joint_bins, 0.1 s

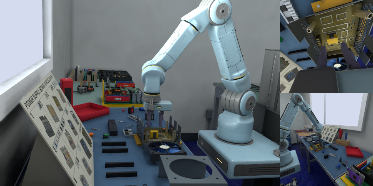R joints -23 23 -16 122 0 42 80, 461 75 73, 0 0 -100, -100 1 0, 35. Torso joints 457. Base. Camera 693 1067 411, -18 -96 -21, -98 17 6

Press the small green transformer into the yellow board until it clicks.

128 127 127 124 125 135 128 99 128 128 128 128
